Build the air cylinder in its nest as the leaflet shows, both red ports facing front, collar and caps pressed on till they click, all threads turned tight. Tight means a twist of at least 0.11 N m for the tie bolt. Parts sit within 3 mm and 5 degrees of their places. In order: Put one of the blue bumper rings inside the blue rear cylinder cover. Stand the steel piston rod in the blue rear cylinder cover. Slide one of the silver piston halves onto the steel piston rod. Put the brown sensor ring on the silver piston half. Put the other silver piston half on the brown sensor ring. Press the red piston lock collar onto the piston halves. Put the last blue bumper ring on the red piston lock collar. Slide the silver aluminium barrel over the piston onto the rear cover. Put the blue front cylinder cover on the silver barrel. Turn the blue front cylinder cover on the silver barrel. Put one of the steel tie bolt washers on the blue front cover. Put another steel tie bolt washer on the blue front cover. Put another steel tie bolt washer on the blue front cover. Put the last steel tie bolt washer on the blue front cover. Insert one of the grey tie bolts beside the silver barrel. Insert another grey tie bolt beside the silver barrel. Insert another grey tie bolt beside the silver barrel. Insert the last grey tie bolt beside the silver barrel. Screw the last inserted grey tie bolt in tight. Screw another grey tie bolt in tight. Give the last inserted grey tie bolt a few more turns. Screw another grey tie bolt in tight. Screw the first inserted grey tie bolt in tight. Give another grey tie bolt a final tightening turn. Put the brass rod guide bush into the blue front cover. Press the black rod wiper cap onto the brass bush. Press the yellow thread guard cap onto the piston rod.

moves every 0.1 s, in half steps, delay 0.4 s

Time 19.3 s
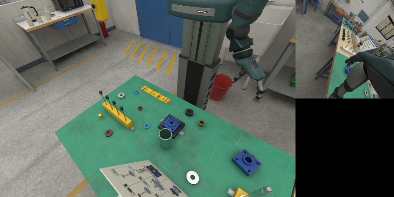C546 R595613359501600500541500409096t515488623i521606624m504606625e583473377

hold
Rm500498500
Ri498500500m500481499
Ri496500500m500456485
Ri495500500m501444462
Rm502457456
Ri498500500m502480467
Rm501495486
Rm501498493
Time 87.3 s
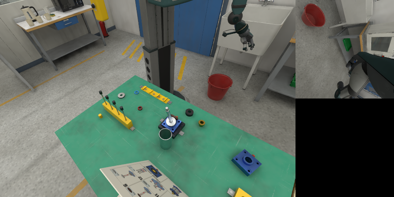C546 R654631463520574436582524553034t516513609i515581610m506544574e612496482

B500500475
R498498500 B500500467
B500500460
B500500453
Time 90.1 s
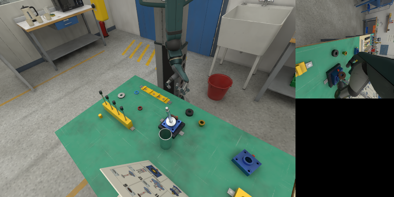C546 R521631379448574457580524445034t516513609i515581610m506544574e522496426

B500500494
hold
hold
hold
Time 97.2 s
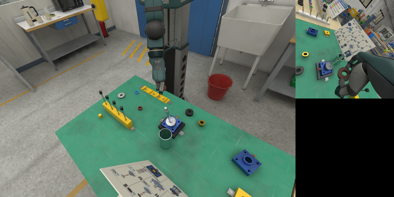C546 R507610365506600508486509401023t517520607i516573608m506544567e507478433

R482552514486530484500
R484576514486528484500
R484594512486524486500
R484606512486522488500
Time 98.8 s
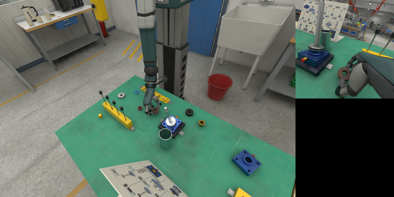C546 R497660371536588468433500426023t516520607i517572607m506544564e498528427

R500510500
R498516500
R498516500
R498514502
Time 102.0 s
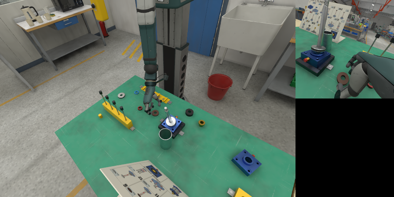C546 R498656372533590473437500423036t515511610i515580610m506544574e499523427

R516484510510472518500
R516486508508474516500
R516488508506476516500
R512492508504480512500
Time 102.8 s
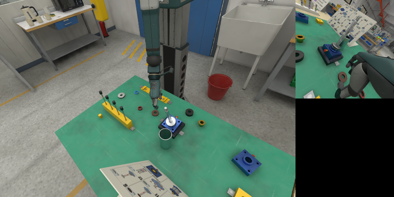C546 R503649377514599496471500404033t515514609i515580610m506544574e503511426

hold
Rt501500500
Rt515507503i500507502m500500505
Rt540526501i502529505m498511532
Rt552548489i504550495m497554551
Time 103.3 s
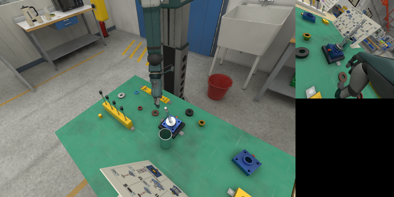C546 R504648378510599498477500403033t515514609i515580610m506544574e504509425

Rt541564473i507552486m498598530
Rt510566463i508532485m500599496
R498500500t489548471i508515489
Rt486526483m501513491
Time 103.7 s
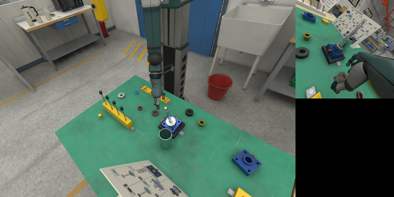C546 R505648378510599498477500403030t541526613i515598616m505546594e504509425

Rt492506498i499493507m500494505
Rt496487509i492462525m499453520
Rt488471515i490429529m500412500
Rt476458509i495421517m502410468
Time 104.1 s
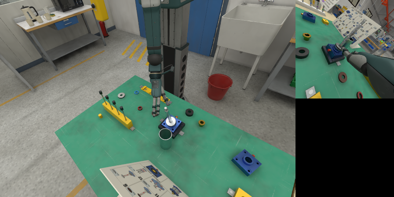C546 R504648378510599498477500403035t569593579i524640601m504647608e504509425

Rt467456497i499440503m503441453
hold
Rt485484496i500490498
Rt494495497i501496499m500499493
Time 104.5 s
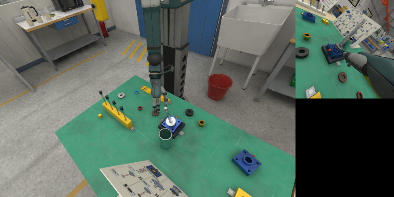C546 R504648378510599498477500403000t553584587i516594627m503581622e504509425

R502500500500498500500t498498499
R506500496500492504500t498498499
R512498492500484510500t498498499i500498499
R518498486500478514500
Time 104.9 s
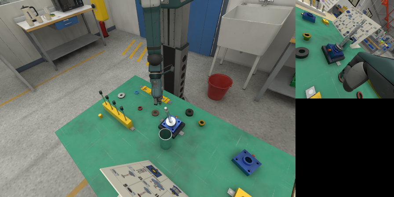C546 R504648378510599498477500403000t524547582i517551625m506544579e504509425

R522496482498474516500
R524496482498472518500i500499500
R526496482498470518500i500498500
R528498480496470518500i500499500
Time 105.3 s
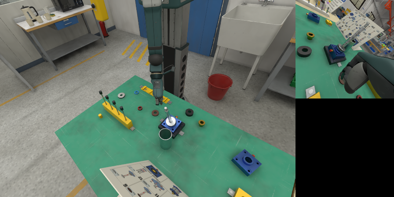C546 R506648377505600498485499401000t522545581i517548624m506544575e505509425

R528496480494472518500i500501500
R528496482494472518500
R528496480492472518500
R528498480492472518500
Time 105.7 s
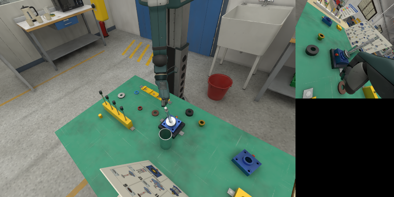C546 R511647373492600496507497400000t521544581i517547624m506544575e509510425

R530498480490472520500i500502501
R532498480488472520500
R530498478488474518500
R524504476488480516500
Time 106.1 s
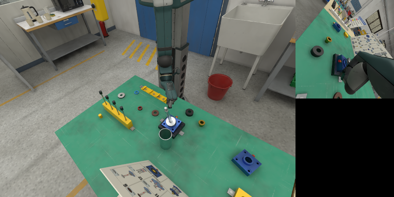C546 R516646368480597488528494404000t521544581i518546624m506544575e514511425

R518512472488484512500
R508518476494490508500
R498516482
R496510490498500500500
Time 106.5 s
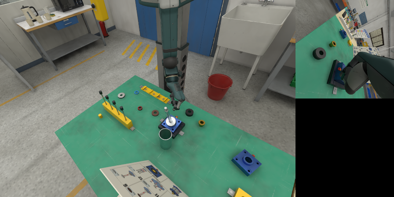C546 R522646363471592475548491412000t521544581i518547624m506544575e518513425

hold
R502500502
hold
R500500500
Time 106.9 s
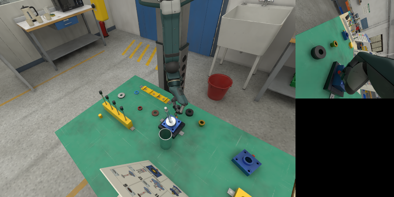C546 R523649358468590470553491416000t521544581i518548625m506544575e519519425

R498500500i499500500
hold
hold
R498500500
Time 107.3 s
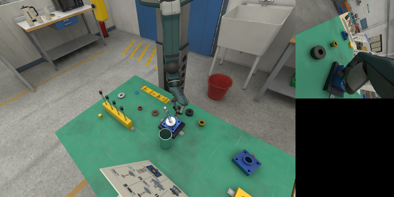C546 R523649358468589469553490416000t521544581i518548624m506544575e519520425

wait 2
R500500500
hold
R498500498502502500500
R496502496
R496500496
R498500496
R498500496
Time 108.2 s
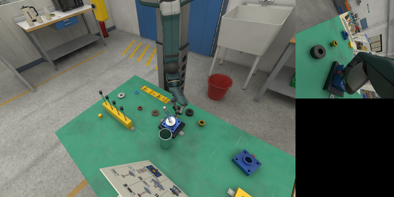C546 R523649358468589469553490416000t521544581i517548624m506544575e519520425

R496502496
Ri500501500
R496504496
R496504496500502500500
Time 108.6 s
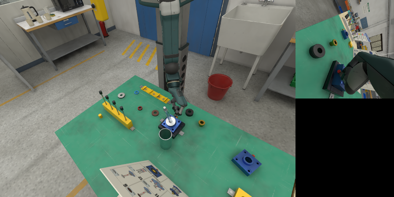C546 R522649357468590470552490415000t521544581i517547624m506544575e519520425

R496504498
R496504498
hold
Ri499506502
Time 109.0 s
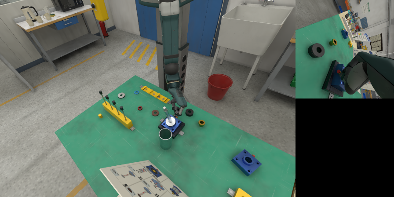C546 R522650356467590470552490415000t521544581i518545624m506544575e519521425

Ri499507502
Ri499505502
R496506496i499505502
R496508496
R494510496i498507502
R494512496
hold
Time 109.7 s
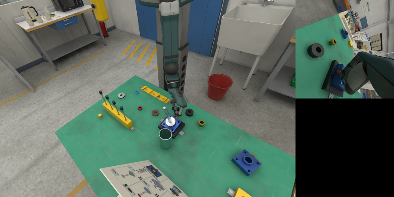C546 R522649356468590470552490415000t521544581i518546624m506544575e518521425

R496508496i499504501
R502502500i500501500
R502502502i500501500
R500502500i500501500
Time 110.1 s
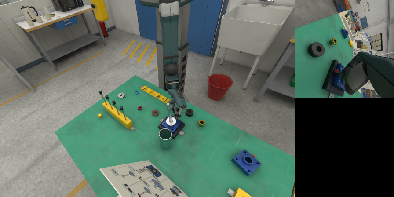C546 R521651356467590470551490415000t521544581i517549625m506544575e518522425

Ri500502501
Ri500502501
hold
hold
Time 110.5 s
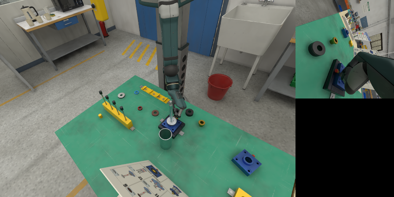C546 R521652356467590470551490415000t521544581i517547624m506544575e518523426

Ri499501500
hold
hold
Ri499502501
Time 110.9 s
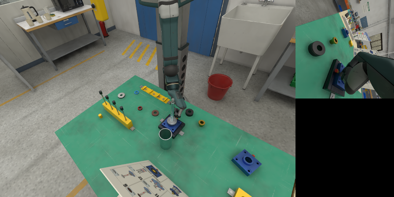C546 R521651356467590470551490415000t521544581i518547624m506544575e518523426

R500498500i499503501
R504484508
R508464514498498500500i500499500
R508434512
R502408506500500500500
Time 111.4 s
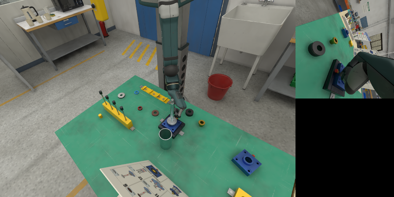C546 R521651356467590470552490415000t521544581i517548625m506544575e518523426

R498396502
R496392500i500499500
R492394502504506496500
R484404506508514490500
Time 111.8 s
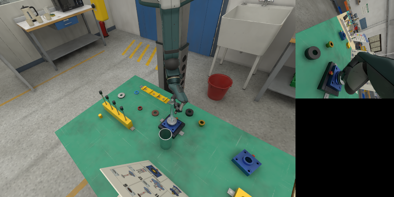C546 R522644357468589469552489415000t521544581i517549625m506544575e519515425

R476436510512520484500
R470470514512526480500
R468494514512530478500
R470502512510530478500
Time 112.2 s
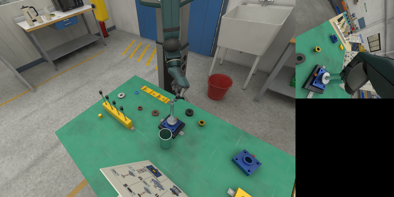C546 R522621358468590470551489415000t521544581i517548625m506544575e518492428

R470506514508530478500
R472508516508530478500
R474508516506530478500
R472508516504530478500
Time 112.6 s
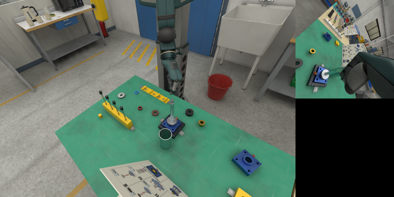C546 R516613361479597485530492405000t521544581i517548624m506544575e515483431

R470508516502532480500
R470508516502532480500
R472506514500532480500
R474508516498532480500
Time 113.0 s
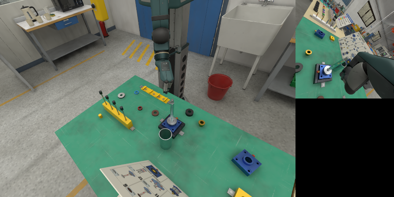C546 R511614365493599493507493400000t521544581i517548624m506544575e511482431

R474510516496532480500
R474510518496532480500
R472516518494532480500
R472526518494530480500
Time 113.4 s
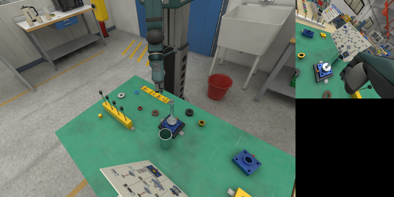C546 R506616367505600494485495401000t521544581i517548624m506544575e507483431

R474544518492530480500
R472562518490530480500
R474584518490526484500
R478600516492524486500
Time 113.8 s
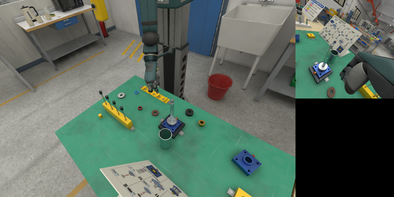C546 R501619371520597488459497409000t521544581i517548624m506544575e502485431

R480606514492522486500
R482602514490518488500
R484582512492514492500
R486560510494510494500
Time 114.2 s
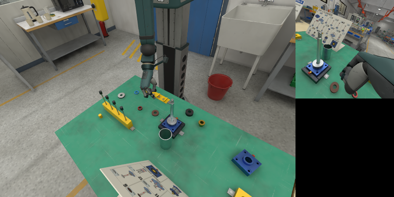C546 R496634374530593477440499420000t521544581i517548624m506544575e498498428

R492530506496506496500
R496510504
hold
hold
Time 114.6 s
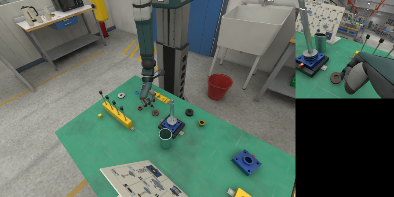C546 R493654376534588468431500428000t521544581i517548625m506544575e495520427

hold
Rt499501506i499507502
Rt498493527i498525505
Rt496470542i498544502
Rt495452536i499549497
Rt496450518i500537495
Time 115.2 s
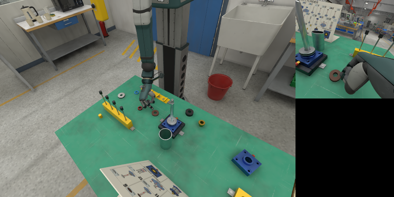C546 R492656377534588466429500429000t521544581i517548625m506544575e495524427

Rt498469502
Rt499485498i500509497
hold
hold
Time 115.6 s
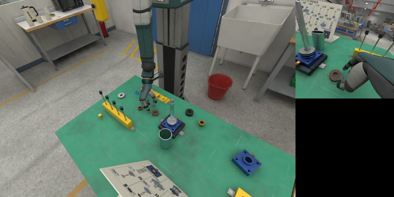C546 R492656377534588466429500429028t518521621i515584629m506544575e495524427

Rt500513501i500487501
R500498498t500516500i500482497
Rt500514499i500484495
Rt500509494i500489489
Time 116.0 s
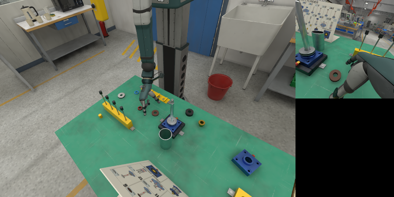C546 R492656377534588466429500429071t515489623i515605624m506544575e495524427

Rt500510488
Rt500504493i500496492
Rt500503493i500498495
Rt500501498i500499499
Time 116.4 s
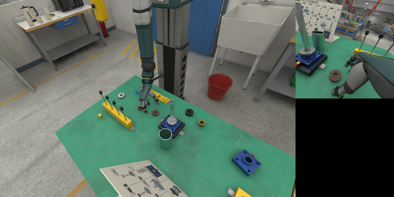C546 R492656376534588466429500429048t515503624i515588622m506544575e495524427

Rt500505498i500496500m500500498
Rt500502498i500499500m500500499
Rt500502500i501497499
Rt500503500i501496498m500500497
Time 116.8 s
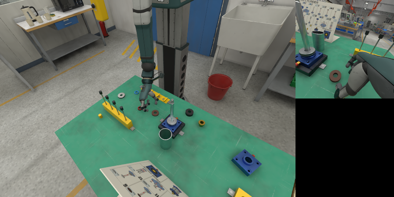C546 R492656376534588466429500429037t515511615i515581612m506544575e495524427

hold
Rt500499498i499503500m500500501
R508514490500498502500m500500503
R518528478500494502500t500497497
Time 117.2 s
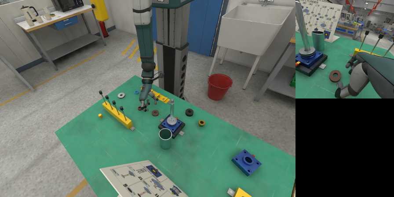C546 R492656376534588466429500429032t516514612i516579611m506544573e495524427

R520536474500494500500t500499498
R518534478500496500500
R512522488
R504508496
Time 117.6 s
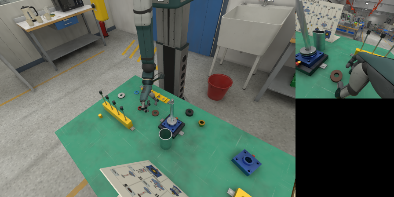C546 R494658375534588467431500428033t515514611i515579610m506544574e495525427

hold
hold
R502500500500500500500
R500500500t501504497i501497497
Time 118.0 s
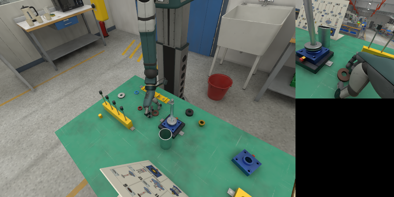C546 R497664371535588468433500426033t516514609i515580610m506544574e498533428

R500502500t501505497i501495497
R500504500t501505498
R502504500t500505499i500495499
R502504498t500505500i500495500
hold
R500500500t500499500i500499500
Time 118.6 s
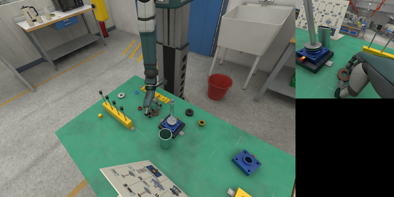C546 R497664371535588468433500426029t516517607i516577608m506544574e498533428

Rt500501499i500498499m500500498
Rt500503499i500496498m500500497
R502500500m500500497
Rm500500497
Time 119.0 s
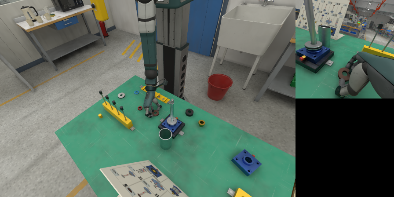C546 R497665371536588468433500426023t516520607i516573608m506544574e499534428

R500500500i500497500m500500497
Rt500502500i500498500m500500497
Rm500500497
R498494500
R498486500
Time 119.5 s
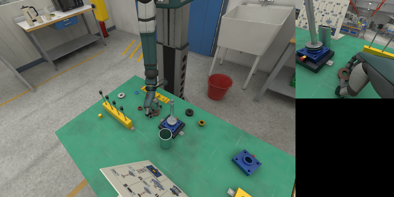C546 R497665371536588468433500426023t516520606i517573607m506544571e499534428

R500470500
R502454498
R506428492500498500500
R512406486500496500500
